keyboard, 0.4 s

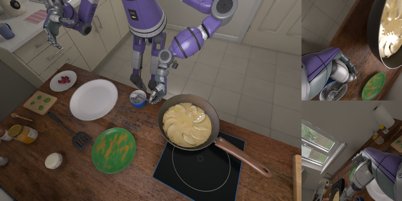R -393 313 553, 81 11 -58, -59 26 -76, 96, tips 15 -12 123, 21 106 124, 4 106 125, -13 107 122. L -48 583 363, -64 11 -76, -32 -94 13, 0, tips 15 -39 124, 23 -52 125, 6 -51 126, -10 -43 56. Camera 1508, -8 85 53, 100 9 0

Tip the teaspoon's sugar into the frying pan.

L> d5 f2 s3 i6 j10
